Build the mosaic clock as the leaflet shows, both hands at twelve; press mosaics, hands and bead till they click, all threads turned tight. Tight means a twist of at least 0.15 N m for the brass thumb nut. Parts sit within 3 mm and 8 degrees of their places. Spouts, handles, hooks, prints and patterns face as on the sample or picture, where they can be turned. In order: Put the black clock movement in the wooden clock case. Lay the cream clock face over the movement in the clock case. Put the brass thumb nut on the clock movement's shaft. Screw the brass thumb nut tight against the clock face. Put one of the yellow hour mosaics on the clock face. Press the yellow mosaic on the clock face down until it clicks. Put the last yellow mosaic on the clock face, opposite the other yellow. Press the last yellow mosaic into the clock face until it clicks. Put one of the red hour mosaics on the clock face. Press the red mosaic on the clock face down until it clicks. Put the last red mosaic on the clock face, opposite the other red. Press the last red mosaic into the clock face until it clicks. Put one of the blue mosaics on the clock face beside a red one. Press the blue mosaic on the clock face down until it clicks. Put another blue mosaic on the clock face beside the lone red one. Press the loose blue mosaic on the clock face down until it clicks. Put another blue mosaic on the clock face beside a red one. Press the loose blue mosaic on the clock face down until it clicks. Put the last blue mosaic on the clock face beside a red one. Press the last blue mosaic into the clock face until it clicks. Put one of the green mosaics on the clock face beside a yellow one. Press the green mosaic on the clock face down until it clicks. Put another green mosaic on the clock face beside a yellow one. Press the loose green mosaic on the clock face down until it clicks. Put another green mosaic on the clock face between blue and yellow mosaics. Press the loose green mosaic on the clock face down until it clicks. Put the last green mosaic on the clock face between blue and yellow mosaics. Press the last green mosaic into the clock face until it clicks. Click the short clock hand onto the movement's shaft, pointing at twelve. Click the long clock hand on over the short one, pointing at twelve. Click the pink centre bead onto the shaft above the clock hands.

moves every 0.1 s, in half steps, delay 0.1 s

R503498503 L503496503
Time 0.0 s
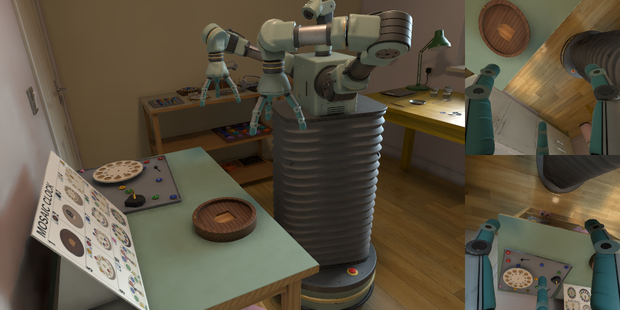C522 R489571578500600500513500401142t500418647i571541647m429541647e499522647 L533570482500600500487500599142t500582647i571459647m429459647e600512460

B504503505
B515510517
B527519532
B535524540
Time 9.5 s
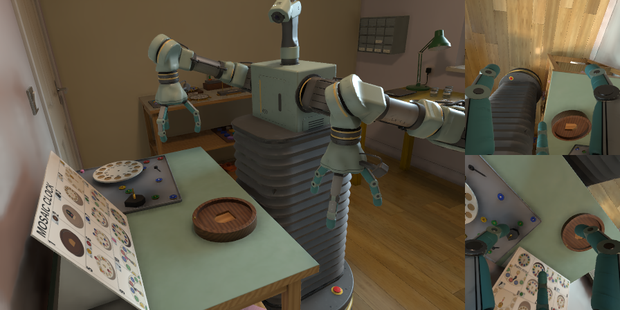C522 R455576496500600501561500421113t500434647i555532647m445532647e445524565 L561595411500600500450500413142t500582647i571459647m429459647e626559425

R376590489498442501500t500507500i490494500m510494500
R373596489500440500500t500508500i490494500m510494500
R375598490500440500500t500508500i491495500m509495500
R384604492498442501500t500508500i496498500m504498500
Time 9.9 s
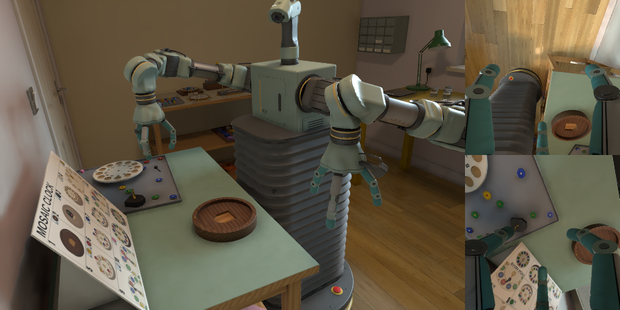C522 R436590494501600500582500443090t500442647i544525647m456525647e442533564 L561595411500600500450500413142t500582647i571459647m429459647e626559425

R398606493498446501500t500508500i496498500m504498500
R429598495498454501500t500508500
R458584497498464501500t500503500i494496499m506496499
R482560500498474501500t500514498i481489495m519489495
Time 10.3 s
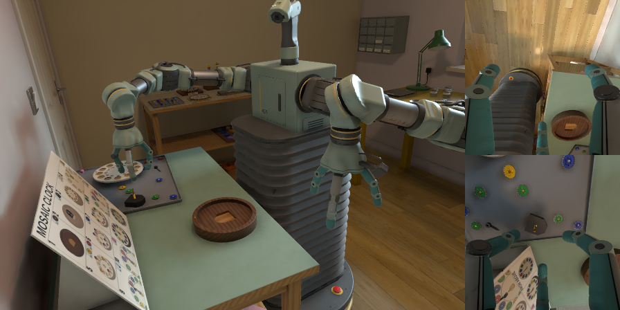C522 R419608492501600500596499471075t500452647i538522647m462522647e442544558 L561595411500600500450500413142t500582647i571459647m429459647e626559425

R494538502t500504499i496498499m504498499
Rt500501500i505503501m495503501
R500506503498498501500t500496501
hold
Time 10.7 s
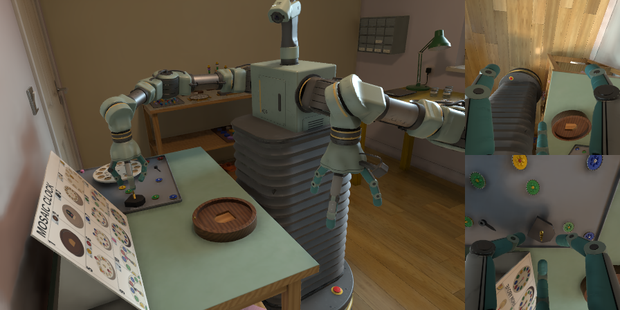C522 R416616492501600500598499482059t500459646i531518645m469518645e442549557 L561595411500600500450500413142t500582647i571459647m429459647e626559425

R501498502
hold
R503496503
Rm499500500
Ri501500500
hold
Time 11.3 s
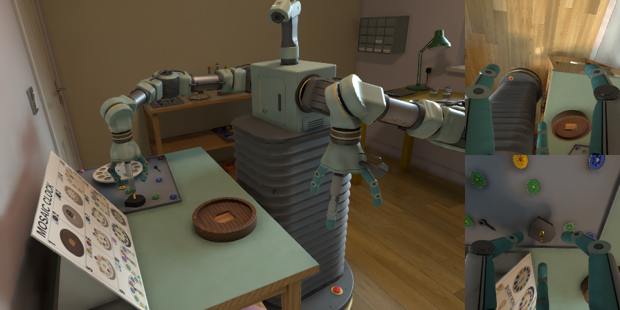C522 R416616491500600500598500482070t500457647i537521647m463521647e442550557 L561595411500600500450500413142t500582647i571459647m429459647e626559425

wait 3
R502496506
hold
R502494506
hold
hold
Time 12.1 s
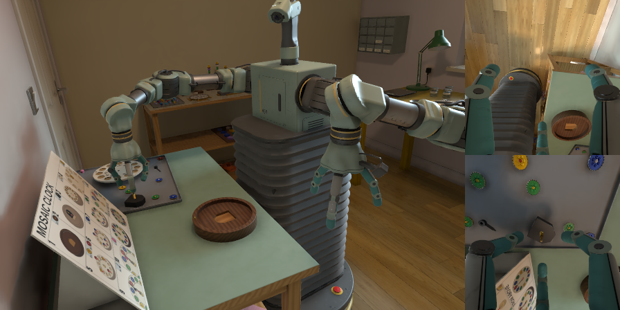C522 R416616492500600500598500482070t500457647i537521647m463521647e441549558 L561595411500600500450500413142t500582647i571459647m429459647e626559425

hold
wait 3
R504504505
R504514505
R502536506
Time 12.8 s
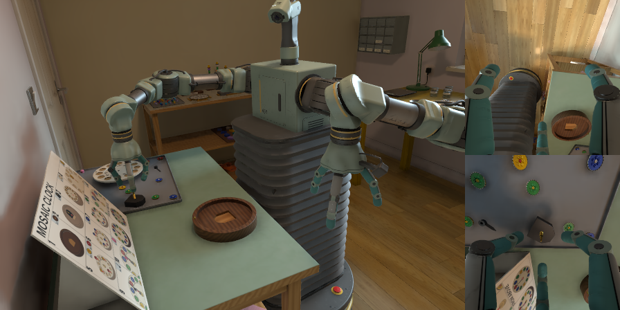C522 R416616492500600500598500482070t500457647i537521647m463521647e441549558 L561595411500600500450500413142t500582647i571459647m429459647e626559425

R502554506
R501566504
R501564504
R503550503
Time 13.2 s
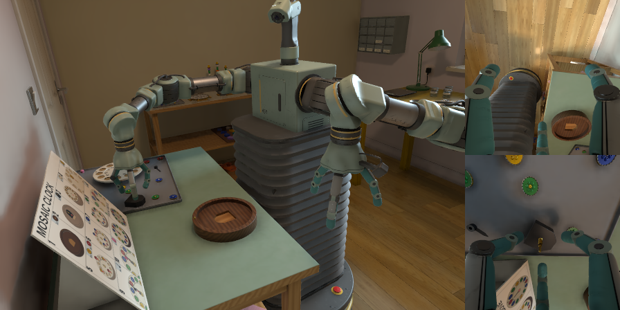C522 R416625492501600500598499482070t500457647i537521647m463521647e441554558 L561595411500600500450500413142t500582647i571459647m429459647e626559425

R503532503
hold
hold
hold
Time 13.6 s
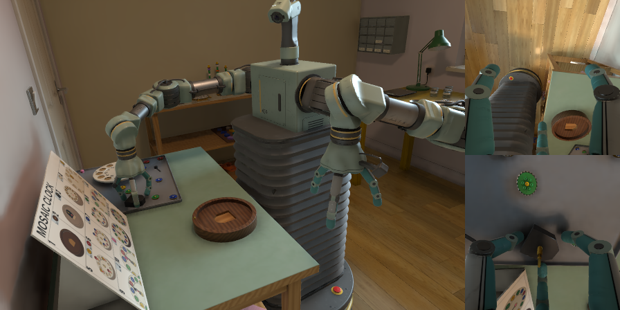C522 R416631492500600500598500482070t500457647i537521647m463521647e441558558 L561595411500600500450500413142t500582647i571459647m429459647e626559425

Rt500504500i496498500m504498500
Rt500512500i490494500m510494500
Rt500505499i494497499m506497499
Rt500502500i498499500m502499500
Rt500503499i497498499m503498499
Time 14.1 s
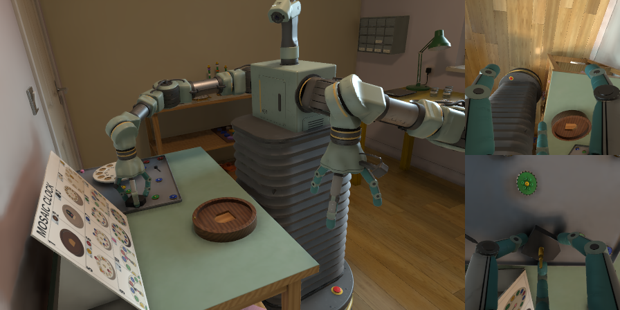C522 R416631492500600500598500482056t500465647i531518647m469518647e441558558 L561595411500600500450500413142t500582647i571459647m429459647e626559425

Rt500511498i488494497m512493497
Rt500516495i481489493m519489493
Rt500517495i479488492m521488492
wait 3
R500496503
R500492503
R501486502
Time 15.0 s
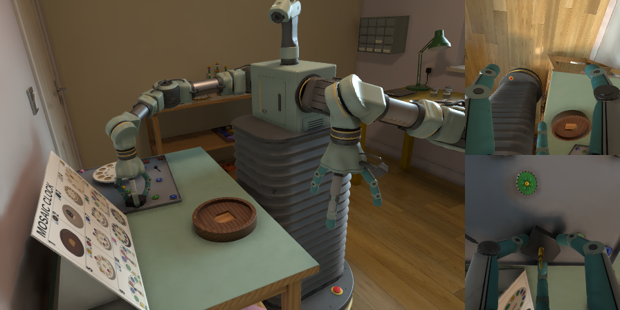C522 R416631492500600500598500482051t500467646i529517646m471517646e441558558 L561595411500600500450500413142t500582647i571459647m429459647e626559425

R503478503
R504470502500496500500
R507464502500488500500
R514458498500478500500
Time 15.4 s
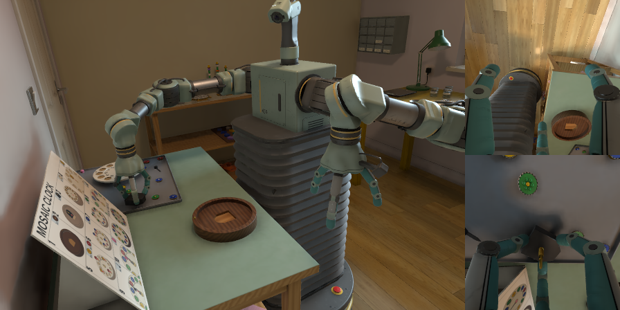C522 R416628492500600500598500483051t500467646i529517646m471517646e441557558 L561595411500600500450500413142t500582647i571459647m429459647e626559425

R526458493500466500500
R539460487500454500500
R554466480500442500500
R564474476500434500500
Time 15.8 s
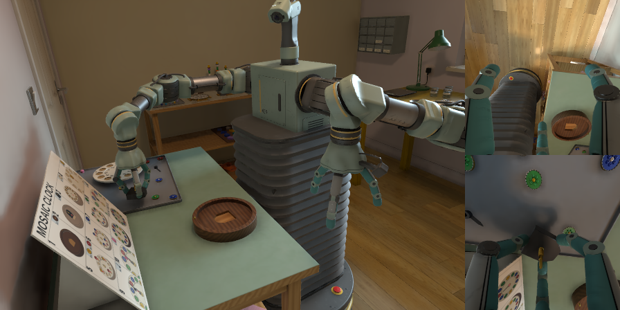C522 R420622491500600500600500499051t500467646i529517646m471517646e441552558 L561595411500600500450500413142t500582647i571459647m429459647e626559425

R570482471500424500500
R573490471500416500500
R574494470500408500500
R576496471500402500500
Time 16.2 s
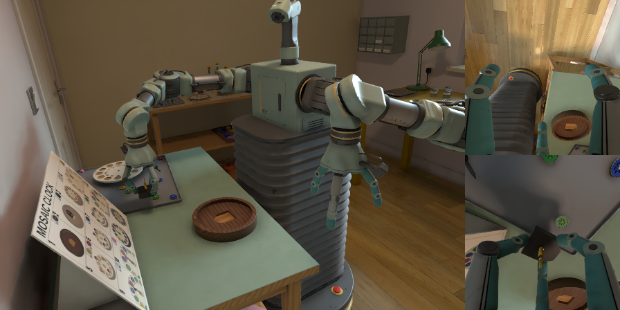C522 R430619486500600500592500538051t500467646i529517646m471517646e443549555 L561596411500600500450500413142t500582647i571459647m429459647e626559425

R577496470500396500500
R577496470499390498500
R577496470499384498500
R574496470499382498500
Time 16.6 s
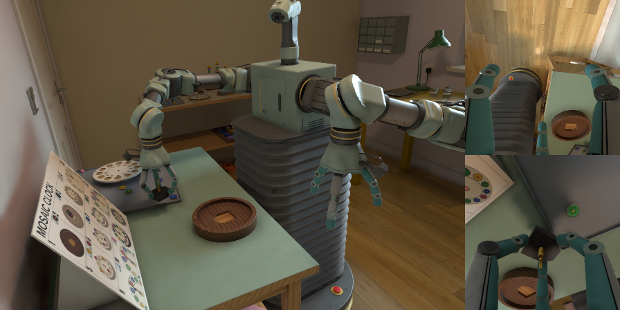C522 R442619481500600501557499582051t500467646i529517646m471517646e446547550 L561595411500600500450500413142t500582647i571459647m429459647e626559425

R577498470500380500500i481487492
R576498468500378500500
R577498470498378501500
R574498470499378498500
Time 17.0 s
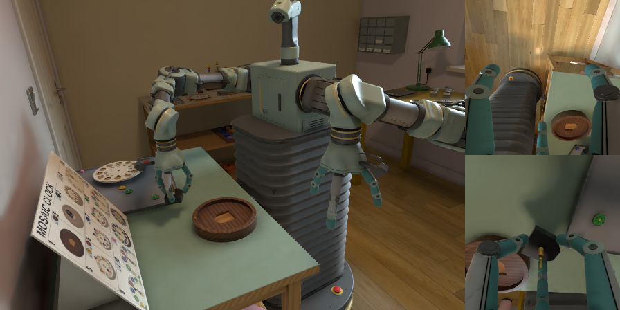C522 R455619475500600501494499600051t500467646i529517646m471517646e450545544 L561595411500600500450500413142t500582647i571459647m429459647e626559425

R576496471499380498500
R574496470499382498500
R576496468500384500500
R577498470500388500500
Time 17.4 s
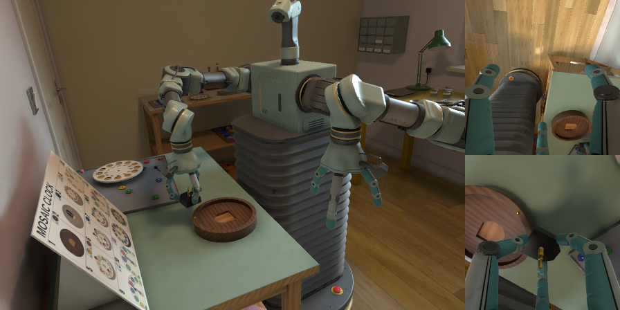C522 R467619470500600500432500574051t500467646i529516646m471517646e455543538 L561595411500600500450500413142t500582647i571459647m429459647e626559425

R576498471500394500500
R573500471499400498500
R568502472499406498500
R563504474499412498500
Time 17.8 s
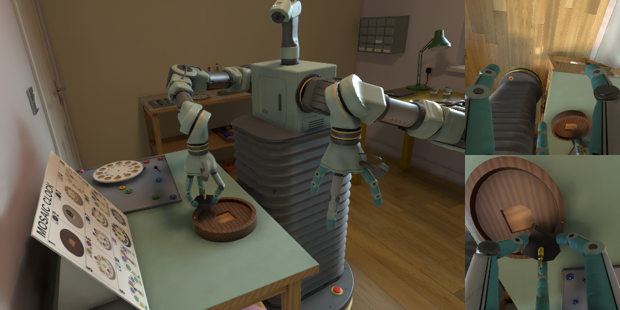C522 R479619464500600501402500522051t500467646i529516646m471517646e462543531 L561596411500600500450500413142t500582647i571459647m429459647e626559425

R555508478498422501500i480488492m519487492
R546512483498430501500
R535516488498442501500
R523520493500452500500
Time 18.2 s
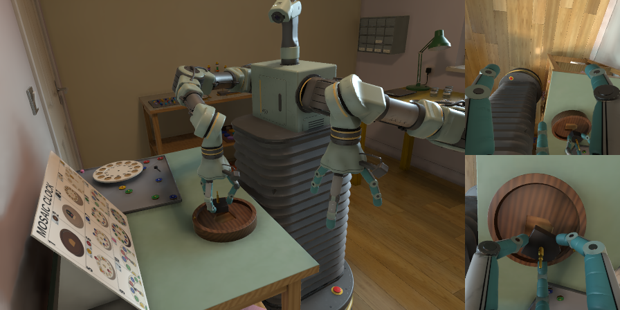C522 R488620460500600500403500476051t500466646i529517646m471517646e468543526 L561595411500600500450500413142t500582647i571459647m429459647e626559425

R514518498500466500500
R507516502500476500500
R503508503
hold
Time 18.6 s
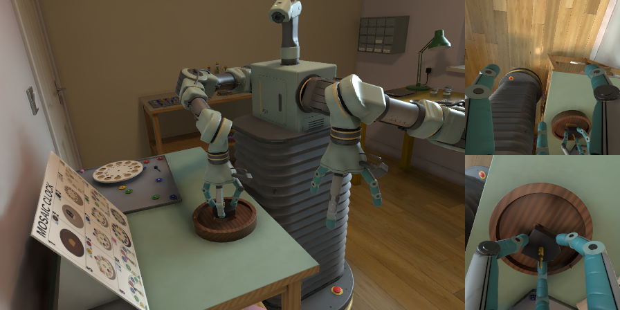C522 R491624459500600500411500454051t500466646i529517646m471517646e470545524 L561595411500600500450500413142t500582647i571459647m429459647e626559425

hold
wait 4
R501502504
R501506504500498500500
R501510504
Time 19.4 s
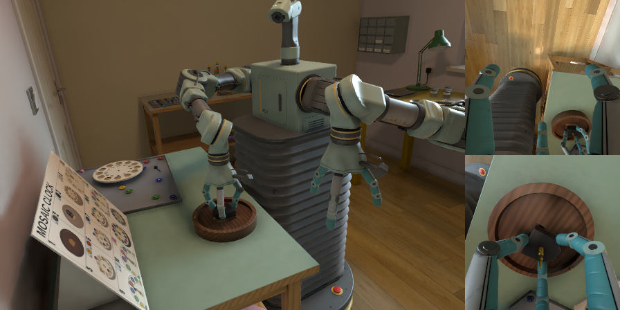C522 R491625459500600500412500452051t500466646i529517646m471517646e470546524 L561595411500600500450500413142t500582647i571459647m429459647e626559425

R501512502
R501514502
R501514502
R501512504
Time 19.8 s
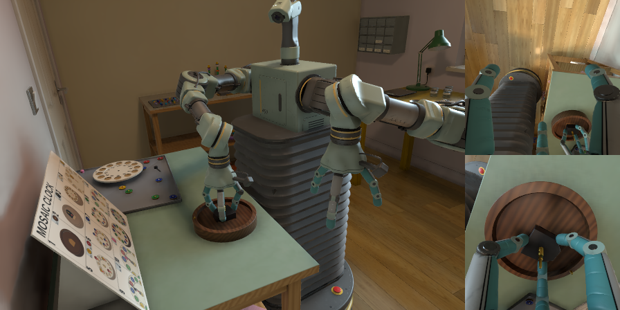C522 R491627459500600500413500451051t500466646i529517646m471517646e470547523 L561595411500600500450500413142t500582647i571459647m429459647e626559425

R501508504
hold
hold
hold
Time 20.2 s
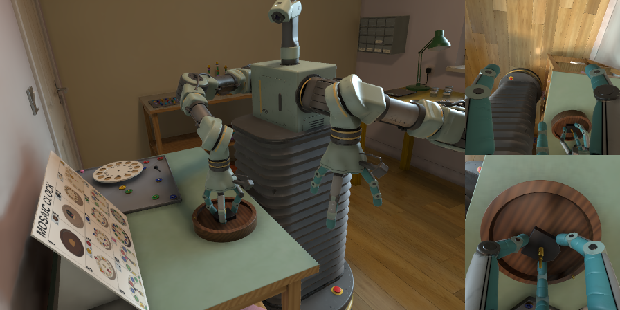C522 R491629459500600500413500451051t500466646i529517646m471517646e470549523 L561595411500600500450500413142t500582647i571459647m429459647e626559425

Rt500509498i490494497m510494497
Rt500499500i499500500m501500500
Rt500498500i501501500m499501500
Rt500497500i502501500m498501500
Rt500497500i502501500m498501500
Ri502501500m498501500
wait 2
R500494503
R500490503i501500500
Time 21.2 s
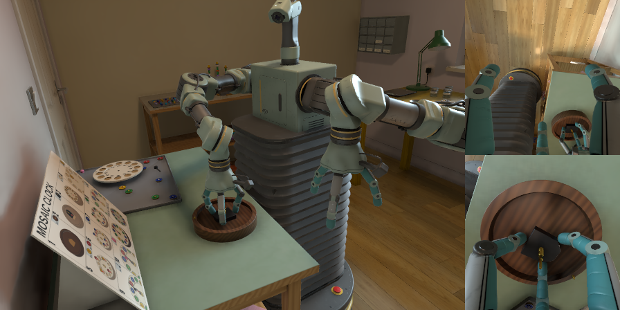C522 R491629459500600500413500451060t500462646i532519646m467519646e470549523 L561595411500600500450500413142t500582647i571459647m429459647e626559425

R500476503
R501460502e501486502
R503446503t500492500i507504500m492504500
R501438504t500483500i515509500m485509500
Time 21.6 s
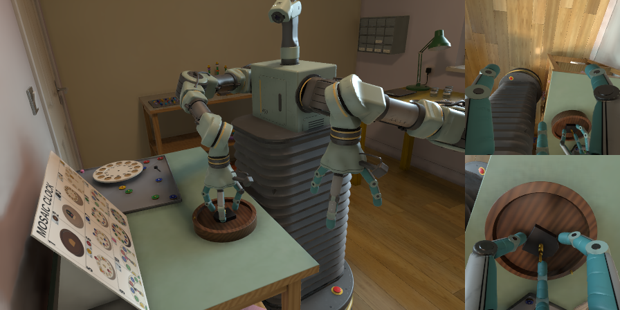C522 R491625459500600500413500451061t500462646i533519646m467519646e470547523 L561595411500600500450500413142t500582647i571459647m429459647e626559425

R501444504t500476500i521512500m479512500
R500456503t500477500i523514500m477514500
R501472502t500474500i524514500m476514500
R500484503t500480500i518510500m482510500
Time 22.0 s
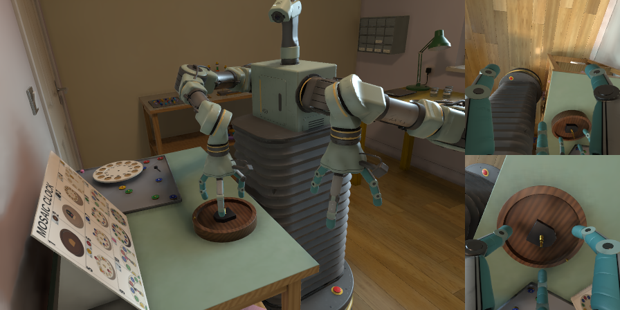C522 R492617459500600500413500451116t500434647i557533647m443533647e470542524 L561595411500600500450500413142t500582647i571459647m429459647e626559425

Rt500487499
Rt500496500i503502500
hold
hold
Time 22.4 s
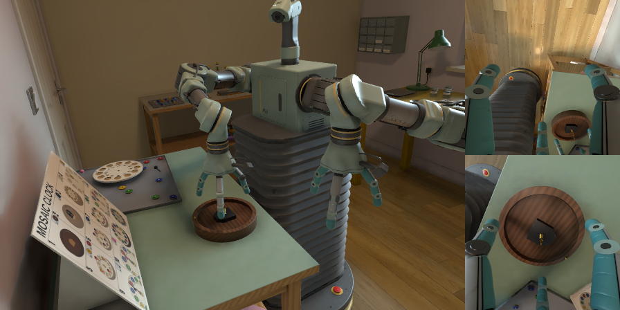C522 R491616459500600500413500451142t500417647i571541647m429541647e470541524 L561595411500600500450500413142t500582647i571459647m429459647e626559425

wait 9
R500492503
R500486503
R501480502
R503480503
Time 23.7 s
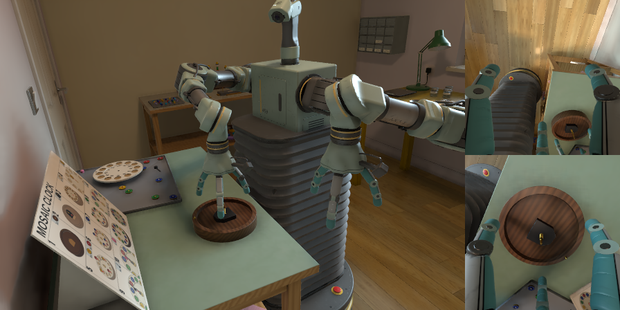C522 R491616459500600500413500451142t500418647i571541647m429541647e470541525 L561595411500600500450500413142t500582647i571459647m429459647e626559425

R503484503
hold
hold
R500496503
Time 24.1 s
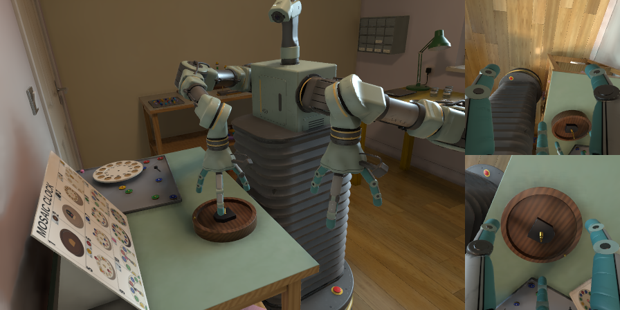C522 R492613459500600500413500451142t500418647i571541647m429541647e470539525 L561595411500600500450500413142t500582647i571459647m429459647e626559425

hold
hold
B499496501
B498485506
L500494506500500500500 B496470512
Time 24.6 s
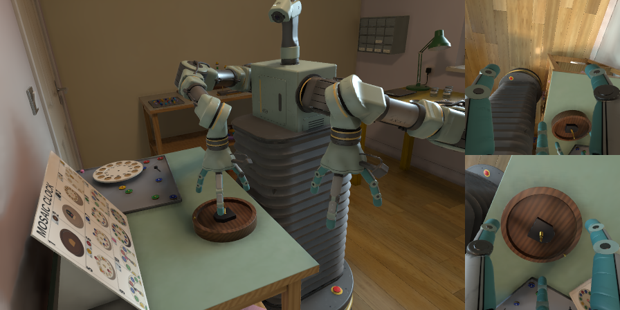C522 R491613459500600501413500451142t500418647i571541647m429541647e470539525 L561596411500600500450500413142t500582647i571459647m429459647e626559425

B494455518
B492445521
B492441523
B492443522
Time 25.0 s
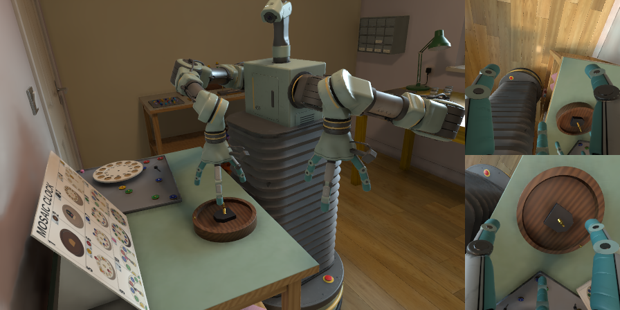C522 R489613474500600500416500446142t500418647i571541647m429541647e464539537 L561595431500600500455500411142t500582647i571459647m429459647e625559443

B493451519
B495464514
B498480508
hold
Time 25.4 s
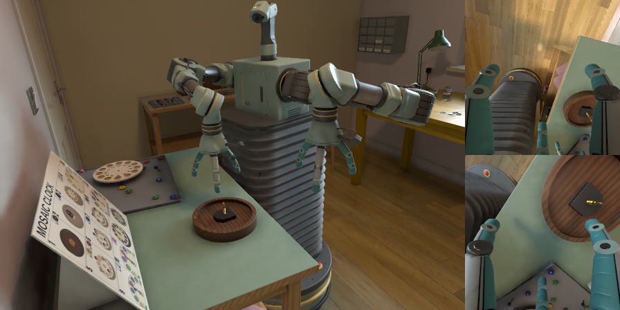C522 R486613489500600500418500442142t500418647i571541647m429541647e459539550 L560595448500600500459500409142t500582647i571459647m429459647e624559466

hold
hold
hold
hold
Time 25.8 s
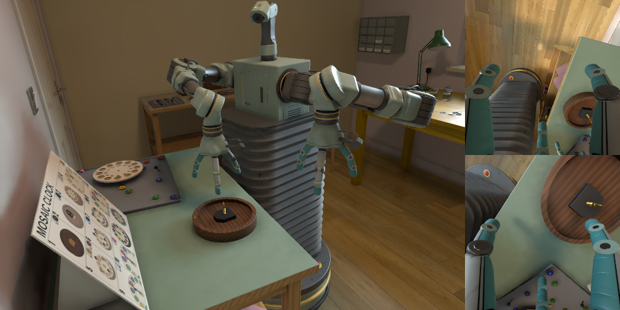C522 R487614487500600501418500442142t500418647i571541647m429541647e459539551 L560596447500600501460501408142t500582647i571459647m429459647e623559468

L498492510
hold
hold
hold
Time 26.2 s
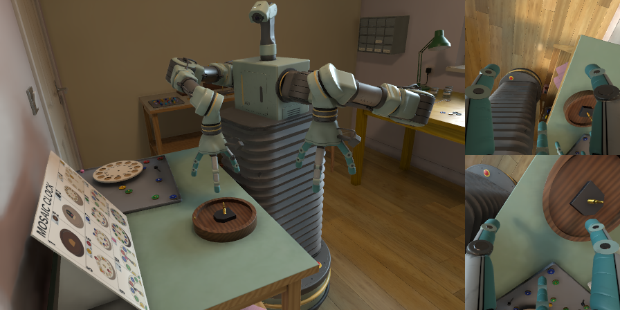C522 R486613488500600500418500442142t500418647i571541647m429541647e458539551 L560595448500600500460500409142t500582647i571459647m429459647e623559468

R495496507500504500500t500509500i493496500m507496500 L497498505t500492500i493504500m507504500
R486496515500510500500t500512500i489494500m511494500 L486496512500502500500t500488500i489506500m511506500
R466496527500522500500t500510499 L467498523500504500500t500489500i490506500m510506500
R446498542500532500500t500508499i492495499m508496499 L445502535500506500500t500492500i491505500m509505500
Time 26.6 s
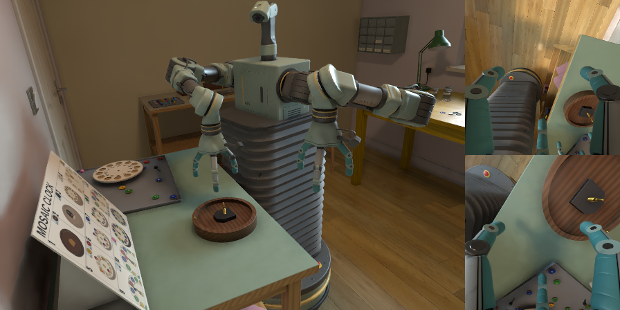C522 R485613489500600500417500445129t500428647i562536647m438536647e457539552 L559595449500600500459500409128t500572647i562464647m438464647e623559468

R418498561500546500500t500506499i491495499m509495499 L416508550500508500500t500494500i490506500m510506500
R396498578500556500500t500505500i491494500m509495500 L392510565500510500500t500495500i490506500m510506500
R375498591500566500500t500506500i490494500m510494500 L373512577500512500500t500494500i491506500m509505500
R366498599500574500500t500507500i489494500m510494500 L361514584500514500500t500493500i490506500m510506500
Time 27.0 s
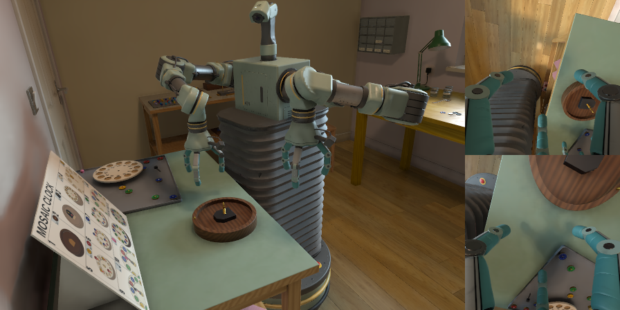C522 R472613498500600500405500468108t500435647i552530647m448530647e447537560 L545597456501600500455500411105t500564647i551471647m449471647e615555462

R363498601500582500500t500508500i491495500m509495500 L358514587500516500500t500492500i492505500m508505500
R363498604500588500500t500508500i496498500m504498500 L357514588500516503500t500492500i496502500m504502500e339464452
R363498604500594500500t500508500i497498500m503498500 L357514588500518503500t500492500i497501500m503501500
R363498604500598500500t500508500 L357516588501518502500t500501500i499500500m501501500
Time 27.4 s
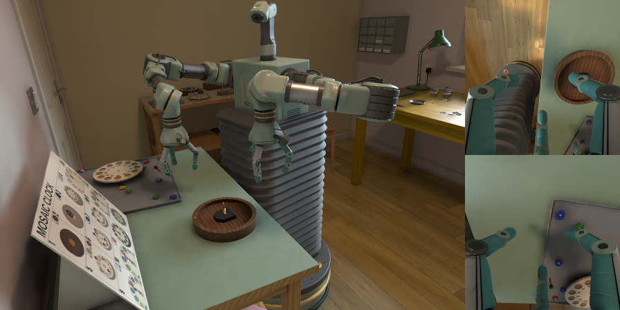C522 R449613514500600500401500513088t500445647i543525647m457525647e431536577 L522600469501600499447500415086t500555647i543475647m457475647e592549453

R363496604501600502500t500505500i488493498m512493498 L355516587501520502500t500495500i487508498m513508498
R361496603501602502500t500502500i499500500m501499500 L355516587501520502500t500499500i499501500m501501500
R361498603501602502500t500501500 L355514587500520503500t500496500i502499500m498499500
R361498603500602500500i505503501m495503501 L355514587500520503500t500497499
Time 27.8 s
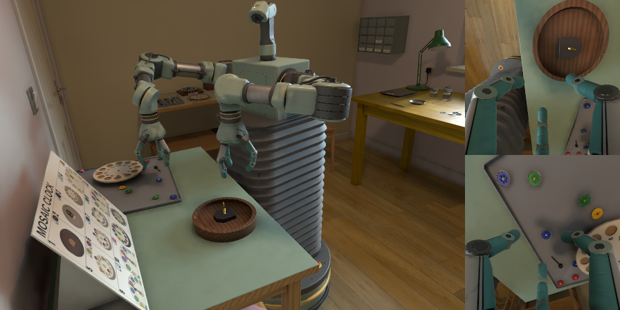C522 R426613530500600500423500564075t500451647i538522646m462522646e421537596 L499603483501600500438500421075t500551647i537479646m463479646e563546449

R361498603500600500500 L357514588501520502500
R361498603500598500500 L358516587501520502500t500498500
R361498603500594500500 L358516587501520502500
R363498601501588502500 L357516585500520503500
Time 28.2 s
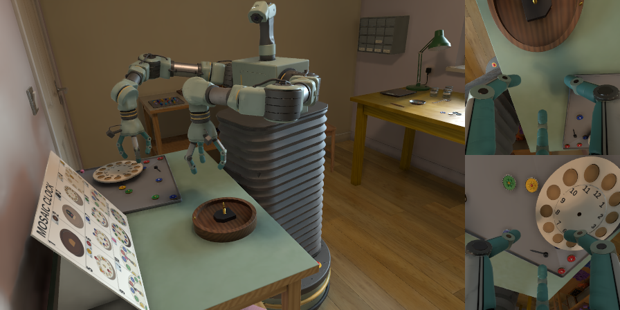C522 R403613546501600500469500595080t500452647i541524647m459524647e416539613 L475606497501600500430501429079t500548646i542476647m459476647e535547455

R364498603501582502500 L357516585498520501500
R366502602501574502500 L357514585498520501500
R370512598500564500500 L357514585498518501500
R379526590500554500500 L358514584501516502500
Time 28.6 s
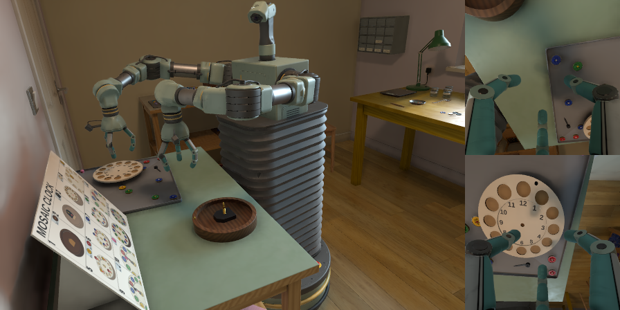C522 R381614563501600500515500599080t500452647i541524647m459524647e414541623 L451609510501600500422500437079t500548647i542476647m459476647e511548468

R409542569501542502500 L358516584501514502500
R442556546501532502500 L361520581500512503500
R473548521500520503500 L372530575500512503500
R491534508 L384538567500510503500
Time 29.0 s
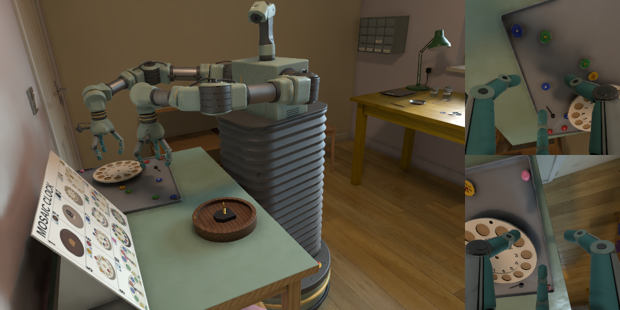C522 R366621574501600500538499592080t500452647i541524647m459524647e413547625 L427612524501600500417501444079t500548647i542476647m459476647e492549488

R501516502 L412550551
L442560534500504503500
L473554515
L491540502500502503500
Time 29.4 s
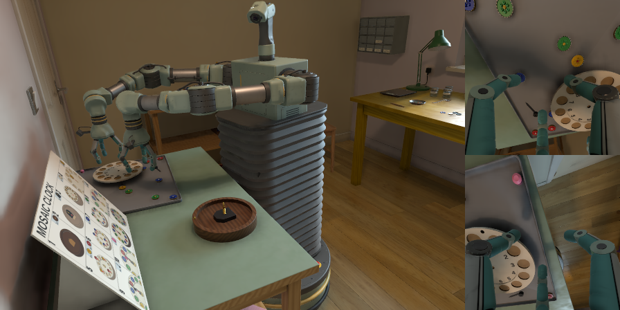C522 R365625574500600500541500591080t500452647i541524647m459524647e413550625 L413620533501600500415501447079t500548647i542476647m459476647e480555510

L499520498
R504496499
hold
L506498500
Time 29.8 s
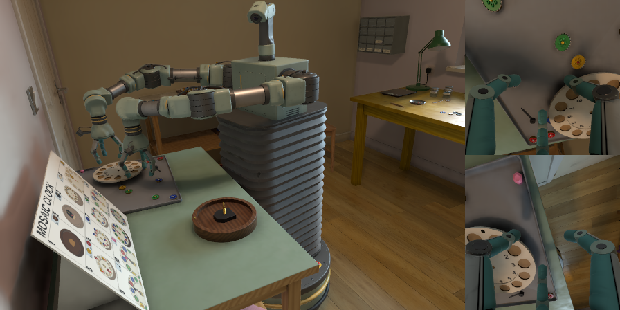C522 R365625574500600500541500591080t500452647i541524647m459524647e413550625 L412625533500600500415500448079t500548647i542476647m459476647e480558513

hold
hold
hold
hold
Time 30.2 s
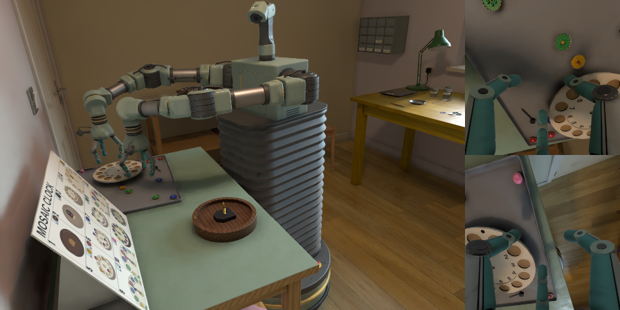C522 R365625574500600500541500591080t500452647i541524647m459524647e413550625 L412625533500600500415500448079t500548647i542476647m459476647e480558512

hold
R504496499 L506496498
R506496498 L507496496
hold
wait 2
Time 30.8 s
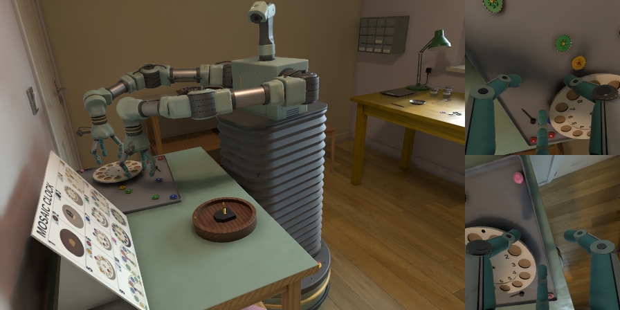C522 R365625574500600500541500591080t500452647i541524647m459524647e413550624 L412625532500600500415500447079t500548647i542476647m459476647e480558512

hold
hold
L506498500
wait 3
R507504502 L505504503
R507512502 L505514506
R508522501 L502524509
